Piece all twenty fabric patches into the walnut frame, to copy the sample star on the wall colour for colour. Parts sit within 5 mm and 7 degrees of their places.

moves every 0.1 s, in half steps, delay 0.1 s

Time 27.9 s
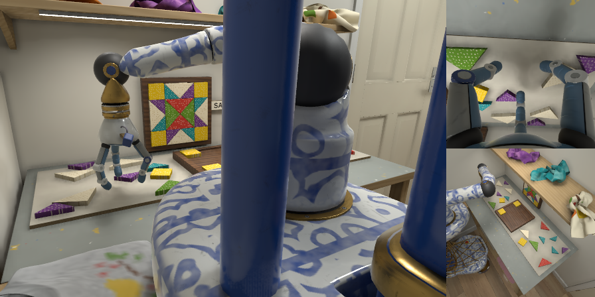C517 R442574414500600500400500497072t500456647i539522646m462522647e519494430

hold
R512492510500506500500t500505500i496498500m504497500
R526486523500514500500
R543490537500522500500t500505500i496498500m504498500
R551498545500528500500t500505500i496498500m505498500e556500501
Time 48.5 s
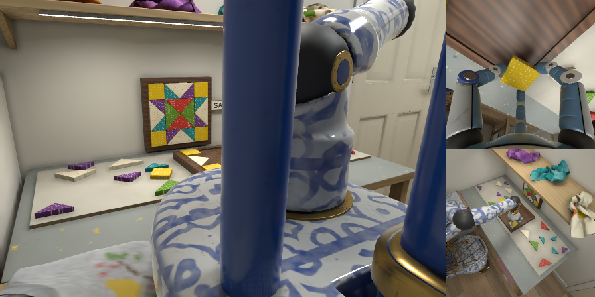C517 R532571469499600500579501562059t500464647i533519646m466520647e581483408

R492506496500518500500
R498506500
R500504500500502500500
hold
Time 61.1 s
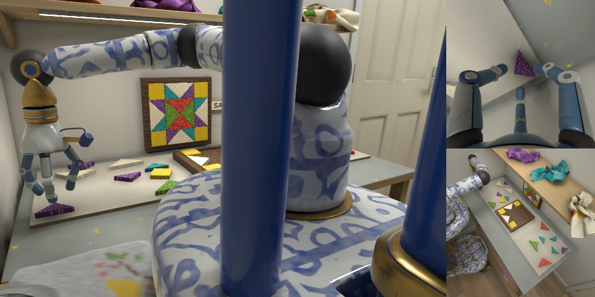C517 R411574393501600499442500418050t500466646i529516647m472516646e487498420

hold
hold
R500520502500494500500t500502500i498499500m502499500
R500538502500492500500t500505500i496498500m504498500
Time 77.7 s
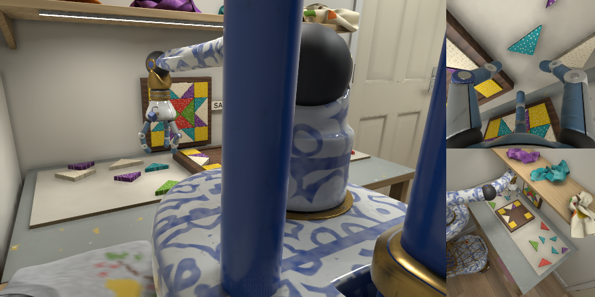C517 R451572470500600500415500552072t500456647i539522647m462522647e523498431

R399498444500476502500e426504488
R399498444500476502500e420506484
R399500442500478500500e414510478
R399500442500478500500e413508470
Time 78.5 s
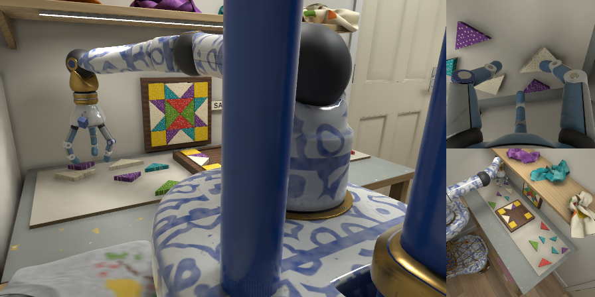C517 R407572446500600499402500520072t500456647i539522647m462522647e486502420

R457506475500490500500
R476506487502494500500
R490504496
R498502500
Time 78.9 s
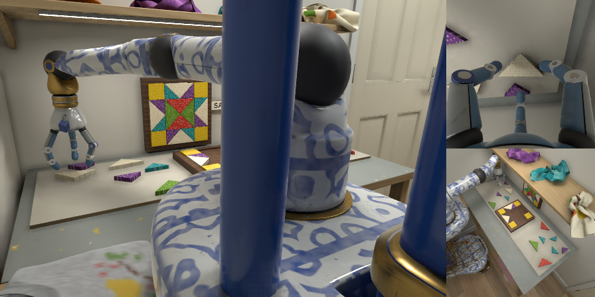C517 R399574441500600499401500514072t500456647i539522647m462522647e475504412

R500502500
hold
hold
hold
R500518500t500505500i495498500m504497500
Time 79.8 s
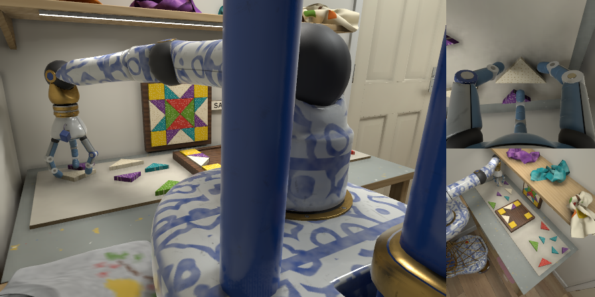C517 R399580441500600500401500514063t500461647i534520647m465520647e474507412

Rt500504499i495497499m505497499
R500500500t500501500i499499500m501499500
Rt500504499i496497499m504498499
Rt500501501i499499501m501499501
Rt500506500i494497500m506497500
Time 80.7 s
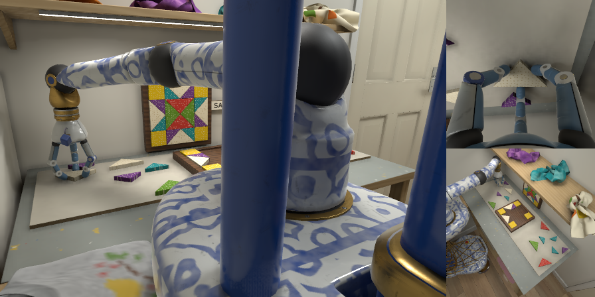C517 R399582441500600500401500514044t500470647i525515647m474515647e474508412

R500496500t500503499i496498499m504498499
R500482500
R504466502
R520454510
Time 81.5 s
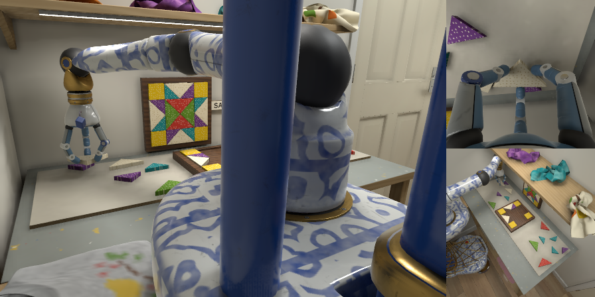C517 R408571447499600500401499512043t500470646i525514647m474514646e484502419

R603498556498496498500e591494538
R605500558498494498500e591494530
R607500558498494498500e587494524
R607498558498496500500e584496520
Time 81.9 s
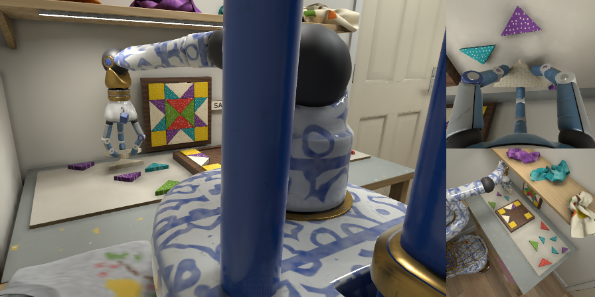C517 R431571459499600500400499508043t500470646i525514647m474514646e504499427

R607498560498496500500e580496514
R607500558500496498500e576496508
R605500558500496498500e570500504
R605500558500494498500e564504501
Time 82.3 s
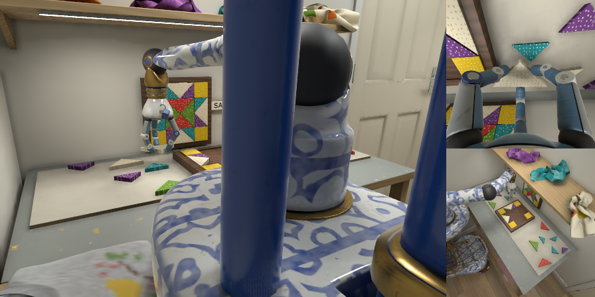C517 R454571472499600500400499505043t500470646i525514647m474514646e522498431

R607500560e558502499
R605500558500496500500e554502497
R605500556500496500500e550502495
R589500550500496498500e534506495
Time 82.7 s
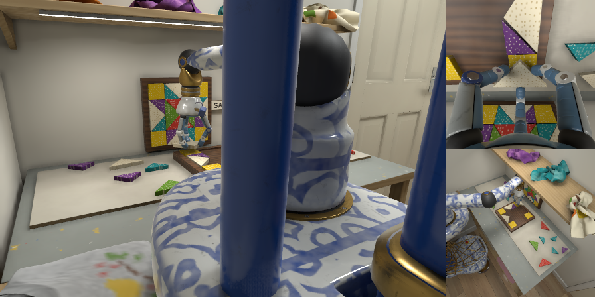C517 R477571485498600500400498501043t500470646i525514647m474514646e536499430

R571502540500496498500e524510497
R547506525e514506498
R526506515e506502498
R510504506
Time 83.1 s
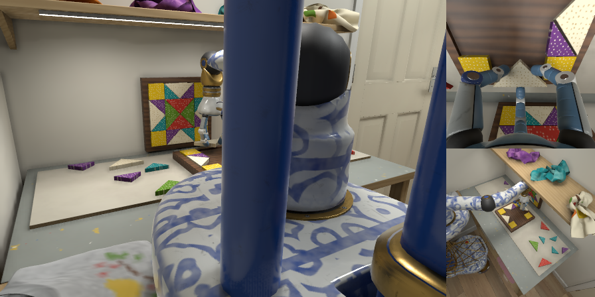C517 R491572493499600499400499499043t500470646i525514647m474514646e542500430

R502504500
hold
hold
hold
R500504498500498500500
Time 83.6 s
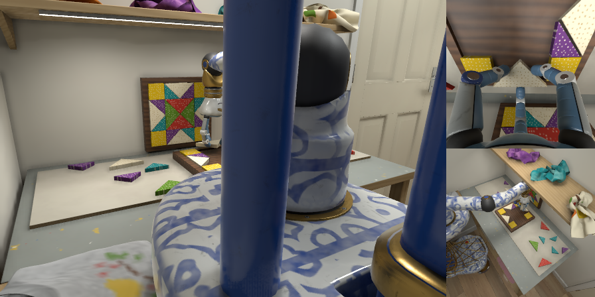C517 R492572493499600500400499499043t500470646i525514647m474514646e542501430

R500510496500496500500
R500516498
R498520500
R496514504502502500500
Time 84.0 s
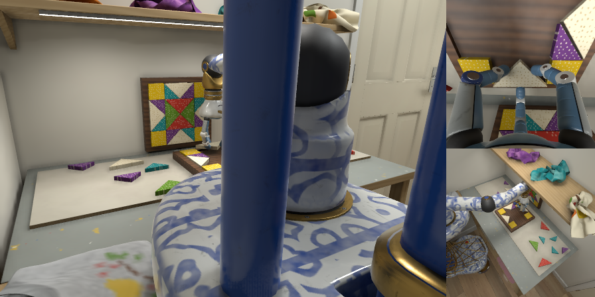C517 R492575492499600499400499498043t500470646i525514647m474514646e543502430

R496504504502504500500
R498500502
hold
hold
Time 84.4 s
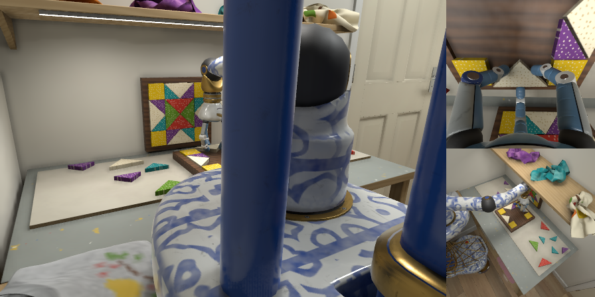C517 R491576493499600500400499499043t500470646i525514647m475514646e542503430

Rt500501499i498499499m502499499
Rt500501500i499500500m499500500
Rt500499500i501501500
Rt500498500i502501500m498501500
Rt500498500i502501500
hold
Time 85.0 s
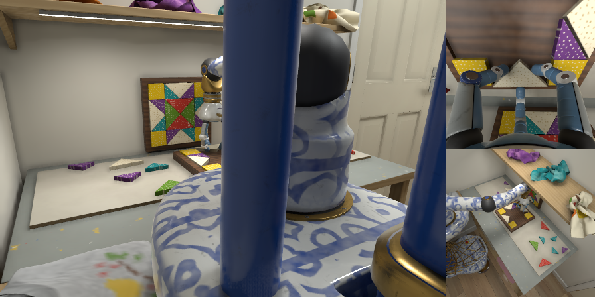C517 R491576493499600500400499499046t500468646i527515647m473515646e542503430

R500490500i502502500m498501500
R500474500
R492472492498500500500m499501500
R480486480
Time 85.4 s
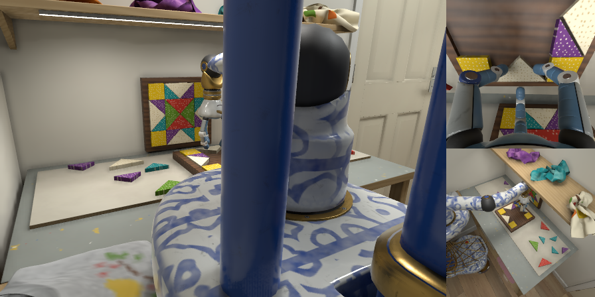C517 R491573493499600500400499499050t500467646i529516647m471516646e542501430

R463498463t500499500e502498500
R445500447500498500500e500496500
R431500434e494494500
R422500424500498500500e484490502
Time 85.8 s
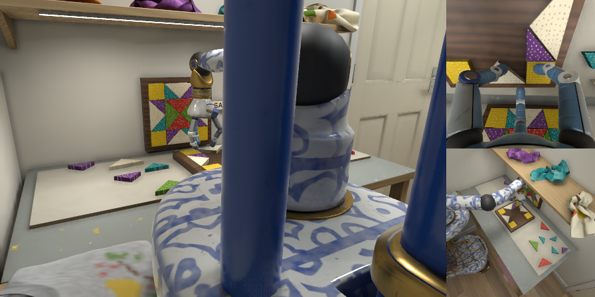C517 R481572484499600500400499499051t500467646i529517647m471516646e542499430

R418498420e478492502
R418498418498498500500
R418500418
R418500418498498502500e456496503
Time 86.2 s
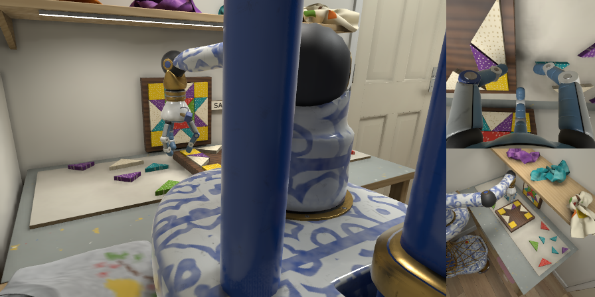C517 R463572466500600500400500497051t500467646i529517647m471516646e537497430

R418500420e450502503
R418500420500498500500e442500501
R424500424500496500500e442500499
R435502437
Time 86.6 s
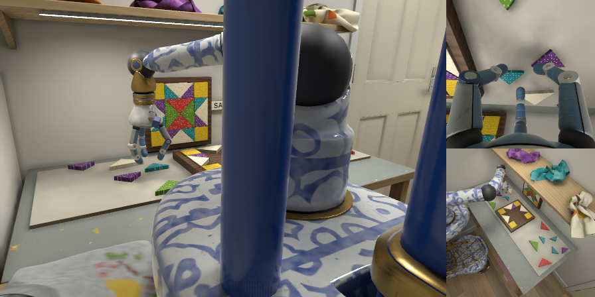C517 R446572448500600500400500496051t500467646i529517647m471516646e526496430

R453504455
R473506473
R488506486
R496504496
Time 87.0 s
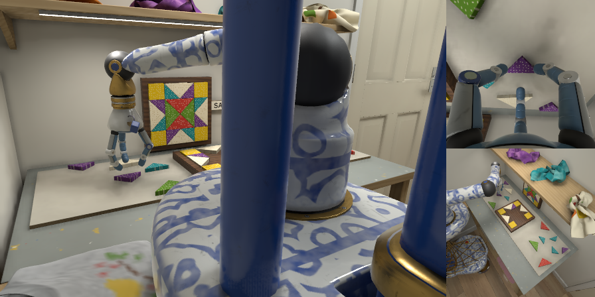C517 R437573440500600500400500495051t500467646i529517647m471516646e517496430

R500502500
hold
R500500500
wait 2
R502520500t500504500i495497500m504498500
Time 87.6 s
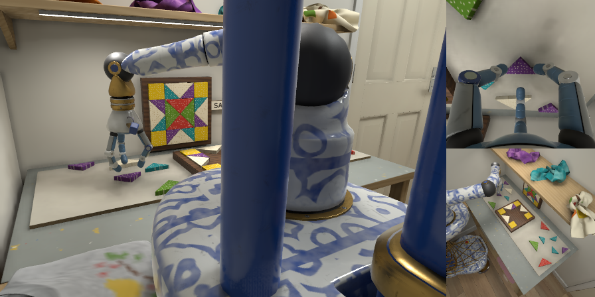C517 R436574439500600500400500495051t500467646i529517647m471516646e516496430

R502538500500502500500
R500538500m504498500e502524502
R500528500t500501500i498499499m501499500
R500514500t500503499i495497498m505497498
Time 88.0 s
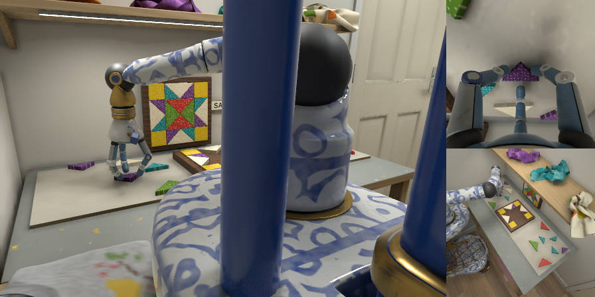C517 R437581439500600500400500496042t500470646i525514647m475515646e516500430

Rt500499500i499500500m500499500
Rt500502500i496498499m504498499
Rt500502500
Rt500500501i500500501m500500501
Rt500505501i496498501m504498501
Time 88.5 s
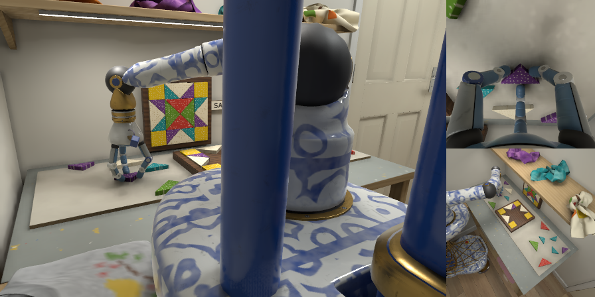C517 R437582439500600500400500496035t500472646i521512645m478512645e516501430

Rt500510501i493496501m508496501
Rt500511500i496498500m505497500
Rt500501499i499499499m501499499
Rt500503497i495497497m504497497
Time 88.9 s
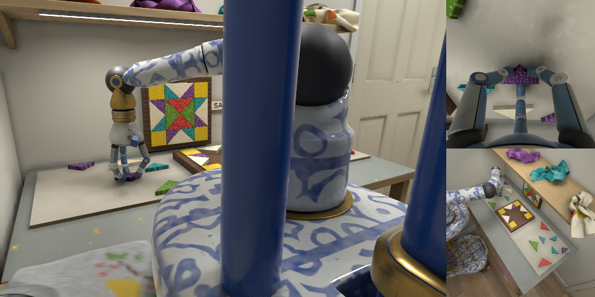C517 R437582439500600500400500496029t500477648i519511647m481512648e516501430

R500498500m505496497
R500482500i496497498
R502466502t500503499m504497498
R516454512500496502500
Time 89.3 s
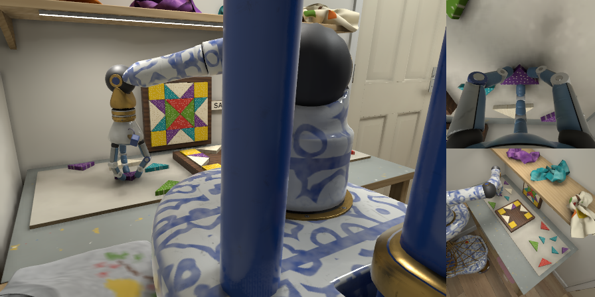C517 R437580440500600500400500496029t500477646i518511646m481511647e516500430

R531454525500490502500e536478501
R549466539500484500500e546492503
R561482551500478498500e550500503
R575494562500476498500e556500501
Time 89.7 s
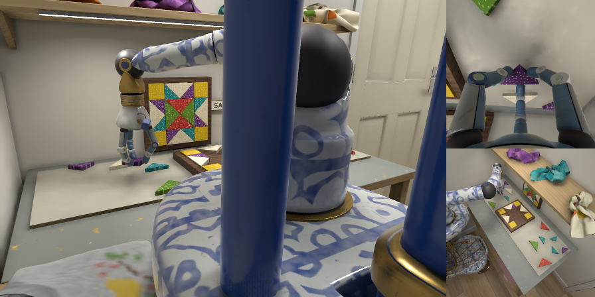C517 R443571445499600500401499489029t500476647i518511646m481511646e523496430

R583498568500474500500e560502499
R584498572500472500500e558504497
R584500572500472498500e552506495
R584500572500472498500e546510495
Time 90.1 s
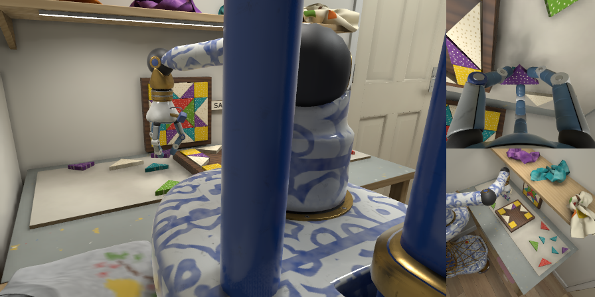C517 R460571459499600500405499469029t500476647i518511646m481511646e536496430

R586500570500472498500
R586500570500472500500
R584500570502472500500e532510495
R582500570502472498500e522514496
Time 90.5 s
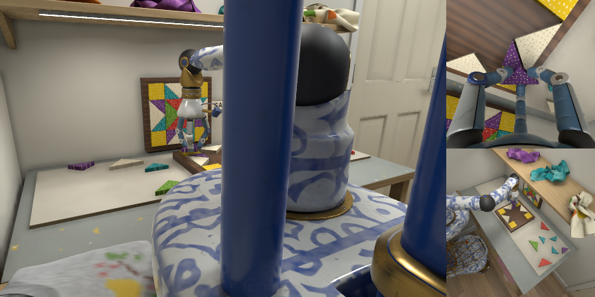C517 R479571475499600499414498450029t500476647i518511646m481511646e545498429

R581500568502472498500i496499499e514512498
R573500560502474498500
R559502549502480500500
R537504533502488500500
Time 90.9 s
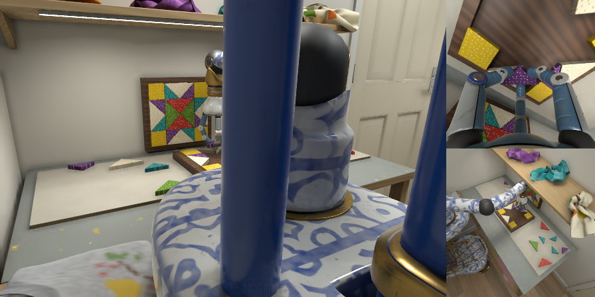C517 R496571490499600499426499433029t500476647i518511646m481511646e549500428

R520506516502494498500
R508506506
hold
hold
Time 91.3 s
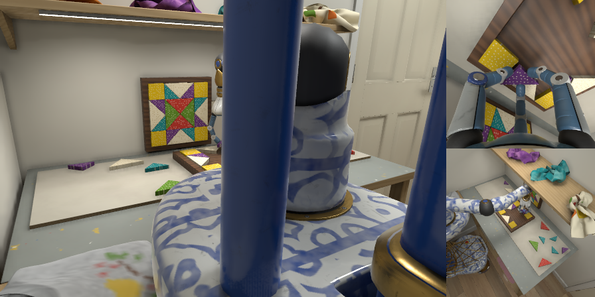C517 R502572494499600500430499429029t500476647i518511647m481511646e549501428

hold
hold
R500504496
R500510494
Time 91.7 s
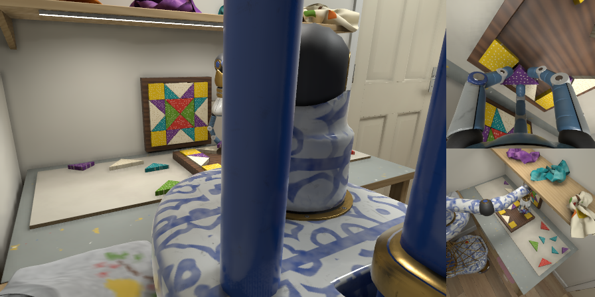C517 R502572494499600500430500429029t500476647i518511647m481511646e549501428

R500512496
R500510498
R502506500
R502502502
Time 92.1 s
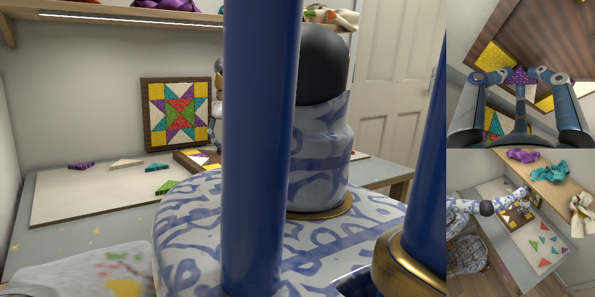C517 R502575493499600500430500429029t500476647i518511647m481511646e550502428

hold
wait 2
Rt500502499i498499499m502499499
Rt500501500i499500500m501500500
Rt500499500i501501500m499500500
